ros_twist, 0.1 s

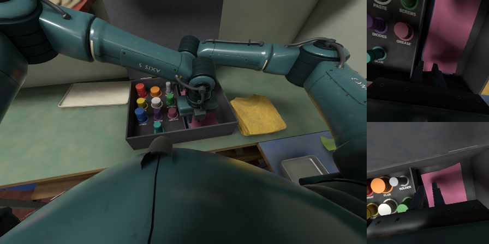R 551 -81 69, 35 -1 -94, 5 -100 3, 22. L 377 -90 72, 16 -2 -99, 4 -100 3, 22. Base. Head -8 55. Camera 101 -10 457, 57 -8 -82, -14 -99 0

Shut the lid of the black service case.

right_twist: {linear: {x: -0.006, y: 0.000, z: 0.097}, angular: {x: 0.07, y: 0.07, z: 0.00}}
right_gripper: {position: 0.022}
left_twist: {linear: {x: -0.010, y: 0.008, z: 0.093}, angular: {x: 0.10, y: -0.02, z: -0.01}}
left_gripper: {position: 0.022}
cmd_vel: {linear: {x: 0.000, y: 0.000}, angular: {z: 0.00}}
head: {pan: 0.00, tilt: 0.00}
